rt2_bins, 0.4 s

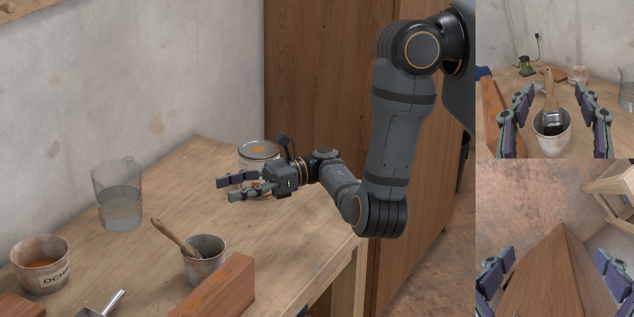R 640 -216 296, 0 0 -100, 0 100 0, 106. L 293 497 202, -16 99 -2, 98 16 -8, 60. Camera -1115 767 1062, 86 -18 -48, -21 -98 -2

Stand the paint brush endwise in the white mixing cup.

1 128 128 128 128 128 128 0 128 128 128 128 128 128 110
